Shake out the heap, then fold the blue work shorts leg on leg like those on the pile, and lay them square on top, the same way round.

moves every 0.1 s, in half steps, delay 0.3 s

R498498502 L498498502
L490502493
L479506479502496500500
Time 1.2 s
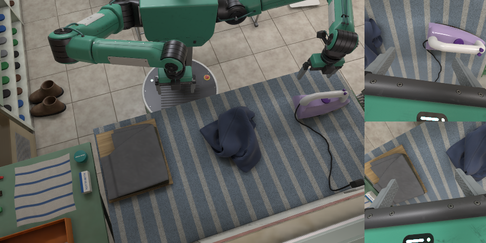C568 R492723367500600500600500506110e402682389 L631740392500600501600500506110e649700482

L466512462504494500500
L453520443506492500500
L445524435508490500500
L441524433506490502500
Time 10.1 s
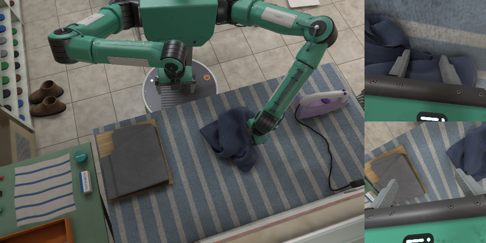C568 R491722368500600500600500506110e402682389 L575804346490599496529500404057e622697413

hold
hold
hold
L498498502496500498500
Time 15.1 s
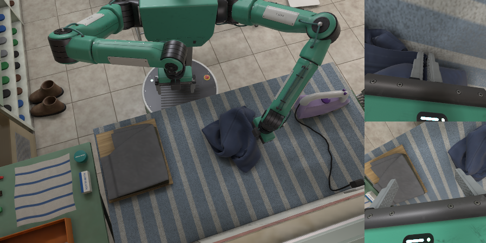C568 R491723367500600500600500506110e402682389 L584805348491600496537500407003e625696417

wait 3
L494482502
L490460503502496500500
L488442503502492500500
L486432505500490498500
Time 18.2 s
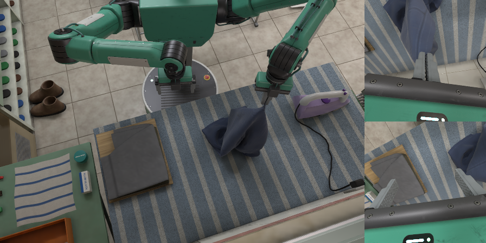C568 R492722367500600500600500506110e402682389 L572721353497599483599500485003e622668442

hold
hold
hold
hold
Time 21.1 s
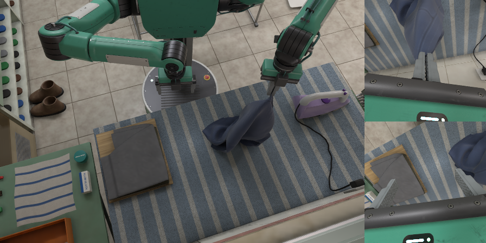C568 R492723367500600500600500506110e400670385 L572699353497599483599500485003e622648442

Re500480492 L498450502e496458496
Re500480492 L498450502e496458496
Re500482492 L498452504e496458496
Re500482492 L496454504e498460496
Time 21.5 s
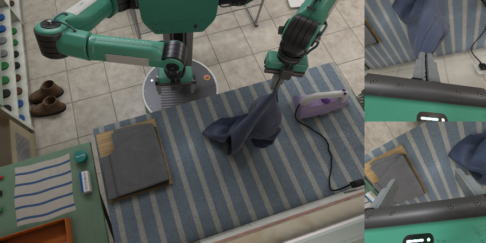C568 R492723367500600500600500506110e400665383 L572690353497599483599500485003e622638442

Re500480492 L496456504e498460494
Re502480492 L498456502e498460494
Re502482492 L498458502e498460494
Re502480492 L498458502e498460494
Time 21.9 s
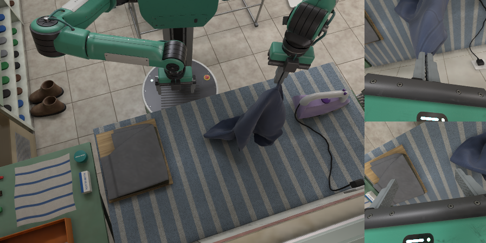C568 R492723367500600500600500506110e399661382 L572681353497599483599500485003e622629442

Re502480492 L498460504e498460494
R498498504e502480492 L498462504e498460494
Re502482492 L498466504e498464494
Re502486494 L498470504e498470494
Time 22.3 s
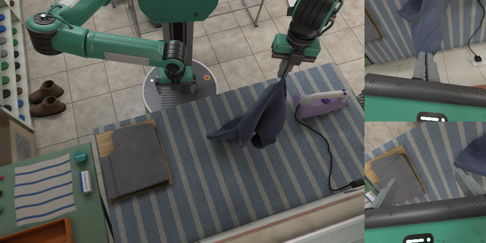C568 R492723367500600500600500506110e400656380 L572672353497599483599500485003e622621442

Re502490494 L498472502e498476494
R498496502e502492496 L498474502e496480494
Re502494496 L496478502e496484494
L496482504e496488494
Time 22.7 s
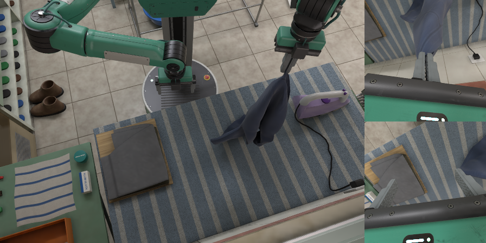C568 R492723367500600500600500506110e400652379 L572666353497599483599500485003e622614442

L498486504e498490494
L498490504
hold
hold
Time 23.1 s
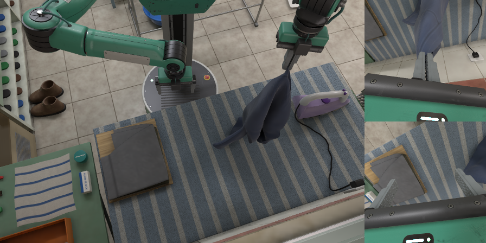C568 R492723367500600500600500506110e400651378 L572663353497599483599500485003e622611442

hold
hold
hold
hold
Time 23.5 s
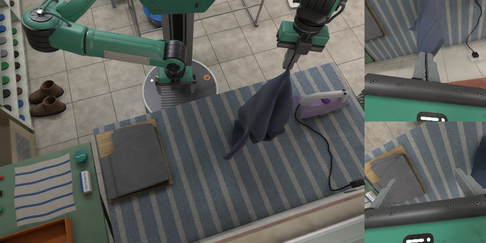C568 R492723367500600500600500506110e400651378 L572663353497599483599500485003e622611442

hold
hold
hold
hold
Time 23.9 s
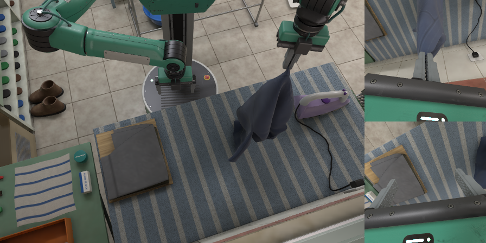C568 R492723367500600500600500506110e400651378 L572663353497599483599500485003e622611442

hold
hold
hold
hold
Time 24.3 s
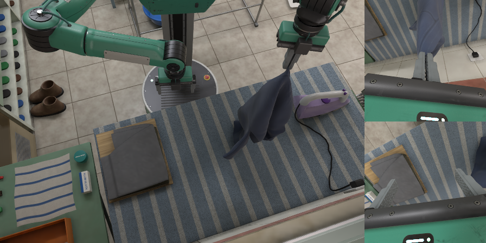C568 R492723367500600500600500506110e400651378 L572663353497599483599500485003e622611442

hold
hold
hold
hold
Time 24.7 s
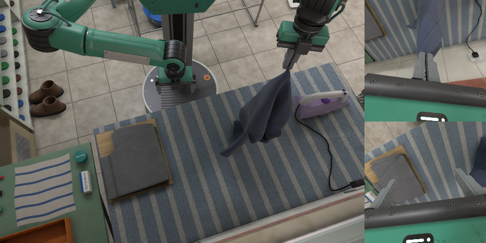C568 R492723367500600500600500506110e400650378 L572663353497599483599500485003e622611442

hold
hold
hold
hold
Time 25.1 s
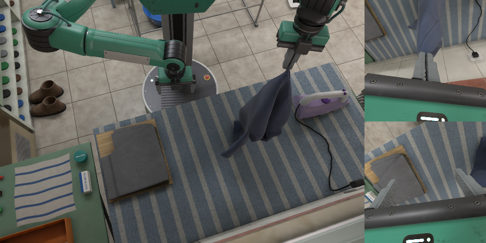C568 R492723367500600500600500506110e400650378 L572663353497599483599500485003e622611442

hold
hold
hold
hold
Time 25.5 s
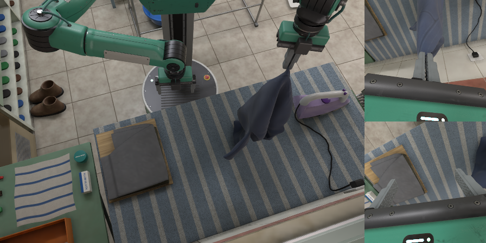C568 R492723367500600500600500506110e400650378 L572663353497599483599500485003e622611442

hold
hold
hold
hold
